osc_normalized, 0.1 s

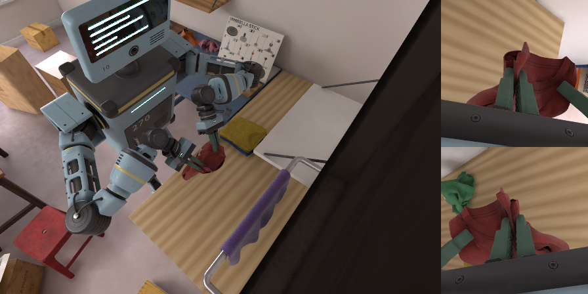R 426 -46 1068, 51 35 -78, 3 -92 -40, 7. L 421 60 1066, 54 -33 -78, 3 -92 40, 5. Base. Camera 813 -345 1854, -39 43 -81, 77 63 -4

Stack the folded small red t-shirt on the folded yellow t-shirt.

[0.000, 0.000, 0.000, 0.001, 0.007, 0.000, 1.00, 0.000, 0.000, 0.000, 0.001, 0.007, 0.000, 1.00, 0.000, 0.000, 0.000]
